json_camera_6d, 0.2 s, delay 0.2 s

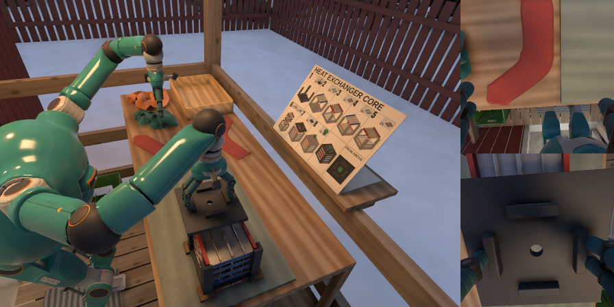R -57 121 733, -5 78 62, -94 17 -29, 101, tips 0 -61 146, 12 58 147, -12 58 147. L -286 -197 1089, -4 79 61, 26 60 -75, 126, tips 0 75 145, 12 -74 147, -12 -74 147. Camera 770, 4 -79 -61
{"right": {"position": [-0.057, 0.121, 0.733], "rotation": [0.336, 0.596, -0.729, -0.940, 0.173, -0.293], "gripper": 0.101, "thumb": [0.000, -0.061, 0.146], "index": [0.012, 0.058, 0.147], "middle": [-0.012, 0.058, 0.147]}, "left": {"position": [-0.286, -0.197, 1.089], "rotation": [0.964, -0.128, 0.233, 0.263, 0.602, -0.754], "gripper": 0.126, "thumb": [0.000, 0.075, 0.145], "index": [0.012, -0.074, 0.147], "middle": [-0.012, -0.074, 0.147]}}

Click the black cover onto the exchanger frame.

{"right": {"position": [-0.023, 0.175, 0.705], "rotation": [0.359, 0.589, -0.724, -0.932, 0.189, -0.309], "gripper": 0.086, "thumb": [0.000, -0.021, 0.143], "index": [0.012, 0.026, 0.146], "middle": [-0.012, 0.025, 0.146]}, "left": {"position": [-0.286, -0.197, 1.089], "rotation": [0.964, -0.128, 0.233, 0.263, 0.602, -0.754], "gripper": 0.126, "thumb": [0.000, 0.075, 0.145], "index": [0.012, -0.074, 0.147], "middle": [-0.012, -0.074, 0.147]}}
